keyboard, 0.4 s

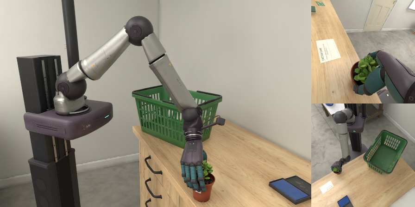R 164 460 644, 30 95 -13, -40 0 -92, 65, tips 15 7 124, 21 86 125, 4 87 125, -12 82 122, -28 83 109. Camera 527, 0 28 96, 100 0 0

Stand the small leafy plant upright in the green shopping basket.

> r71 w7 q1 x14
